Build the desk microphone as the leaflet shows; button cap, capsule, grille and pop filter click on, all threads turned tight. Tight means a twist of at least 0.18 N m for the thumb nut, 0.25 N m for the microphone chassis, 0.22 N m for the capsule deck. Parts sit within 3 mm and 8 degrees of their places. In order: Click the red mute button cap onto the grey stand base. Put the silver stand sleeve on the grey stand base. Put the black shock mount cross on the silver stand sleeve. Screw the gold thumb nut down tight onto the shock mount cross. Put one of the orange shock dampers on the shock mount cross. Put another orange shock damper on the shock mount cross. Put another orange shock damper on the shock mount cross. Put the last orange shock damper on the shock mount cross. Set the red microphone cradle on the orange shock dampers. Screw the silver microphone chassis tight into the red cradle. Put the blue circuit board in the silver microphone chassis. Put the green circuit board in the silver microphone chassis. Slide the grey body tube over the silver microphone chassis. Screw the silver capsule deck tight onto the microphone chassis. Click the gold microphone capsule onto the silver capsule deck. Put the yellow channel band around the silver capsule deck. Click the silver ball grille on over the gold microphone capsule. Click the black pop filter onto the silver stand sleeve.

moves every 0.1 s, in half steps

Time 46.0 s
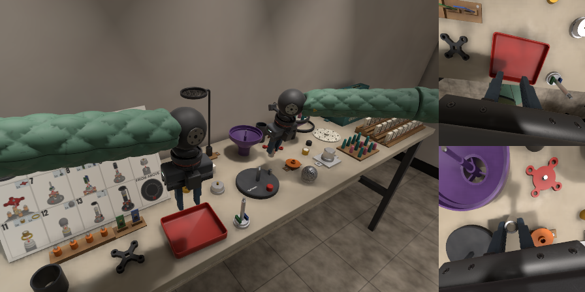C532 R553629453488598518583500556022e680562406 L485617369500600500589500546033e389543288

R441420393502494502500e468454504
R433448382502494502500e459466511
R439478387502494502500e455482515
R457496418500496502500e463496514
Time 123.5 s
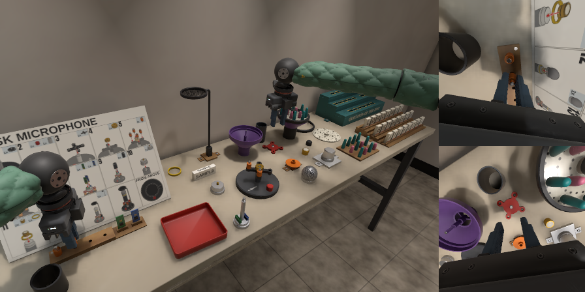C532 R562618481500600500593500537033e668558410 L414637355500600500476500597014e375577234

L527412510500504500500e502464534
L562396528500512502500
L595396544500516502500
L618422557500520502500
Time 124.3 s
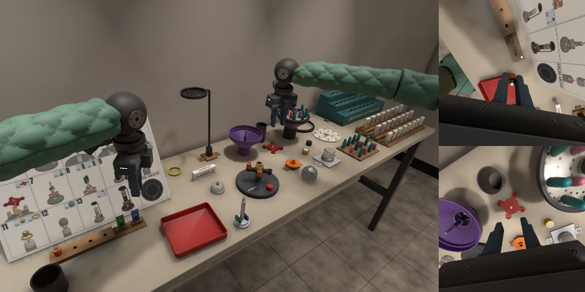C532 R562618481500600500593500537033e667558410 L455612375498600499501501600014e381554270

L630498560500522502500e551458643
L630498560500522500500e557466639
L628496562502524500500e564470636
L628496562502524500500e572474634
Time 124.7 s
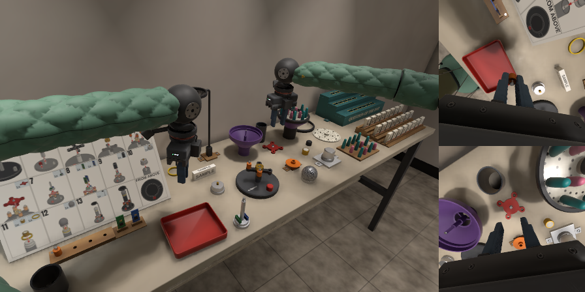C532 R562618482500600500593500537033e668558410 L482612389496600500518501598014e392545298

L626498560502522502500e578480630
L626498560502522502500e586486627
L624496559502522500500e589490617
L626496560500522500500e597496616
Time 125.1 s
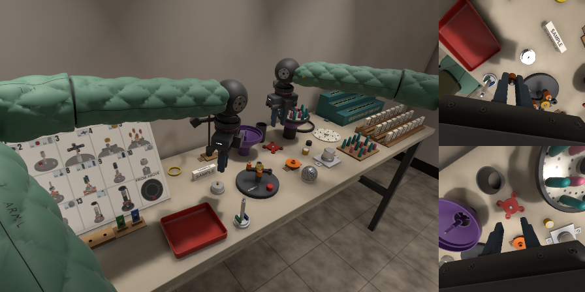C532 R563618482500600500593500537033e668558410 L509612402495600501534501594014e410539324

L624496561500522500500e601500610
L626498562502522500500e605506606
L622500559504522502500e604510596
L609514553502520502500e599520586
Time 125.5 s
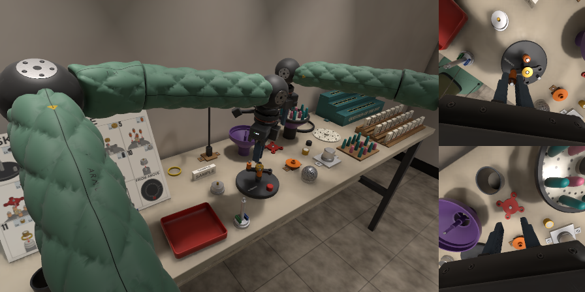C532 R563618482500600500593500537033e668558410 L536613416494600502549501587014e431538345

L591530545502516500500e587530573
L558542529502510498500e555536551
L527544512502506500500
L504528502
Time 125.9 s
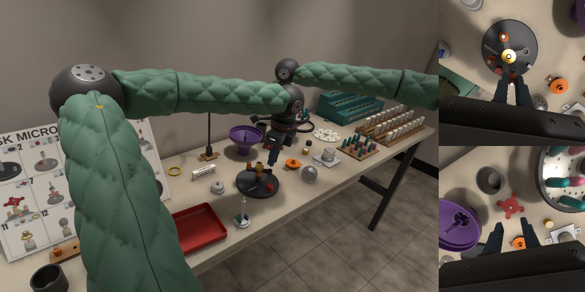C532 R563618482500600500593500537033e667558410 L547622422494600503555501584014e444542355

hold
hold
hold
hold
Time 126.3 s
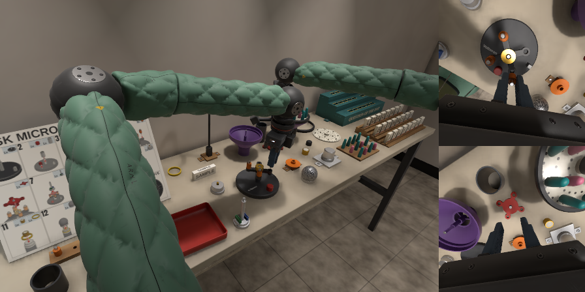C532 R563618482500600500593500537033e668558409 L547622422494600503555501584014e444543356

hold
L498498498
hold
L496498498
L494498496
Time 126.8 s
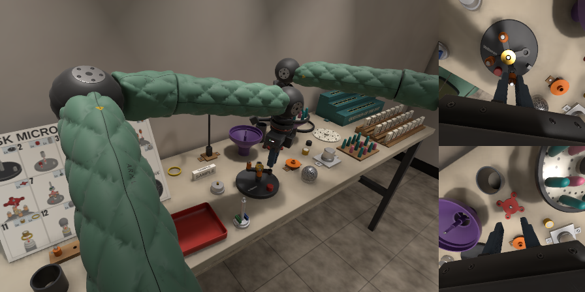C532 R563618482500600500593500537033e668558410 L547622422494600503555501584014e444543356

hold
hold
hold
L500500500
L502502500
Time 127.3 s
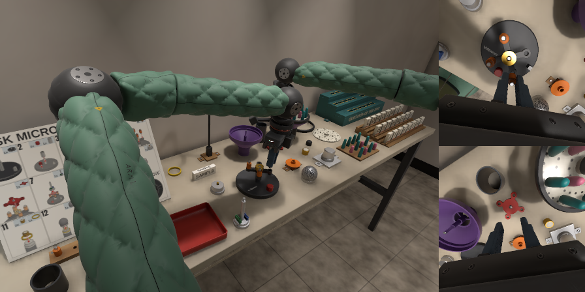C532 R563618482500600500593500537033e668558410 L546623422494600503555501584014e443543356

L500510498
L500516498
L498518498
L498516498
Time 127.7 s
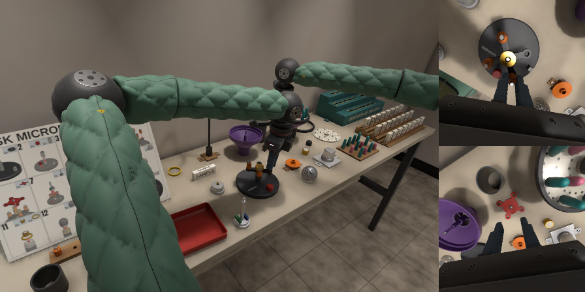C532 R563618482500600500593500537033e668558410 L547626422494600503555501584014e444545357

L498508498
hold
hold
L498500498500500500510
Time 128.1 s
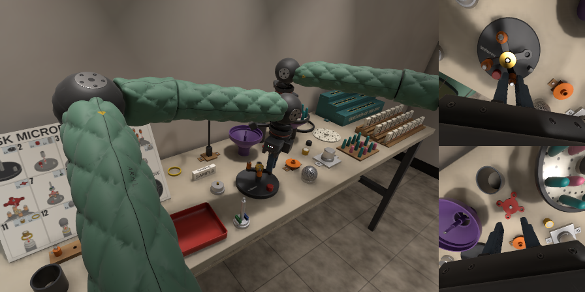C532 R563618482500600500593500537033e668558410 L547627422494600503555501584014e444546357

hold
hold
hold
L500490496
